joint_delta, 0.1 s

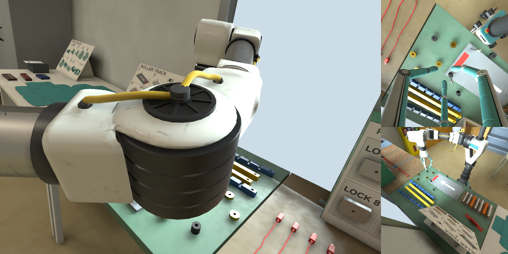R joints 103 45 -81 82 -87 105 113, 592 -214 163, 0 0 -100, -26 97 0, 40, tips 0 -27 200, 23 13 200, -23 13 199. Torso joints 281. Base. Camera 232 -589 453, 62 69 -38, 78 -61 16

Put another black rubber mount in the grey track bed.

R473580499548489482464499t500500500i500500500m500500500 B500500500
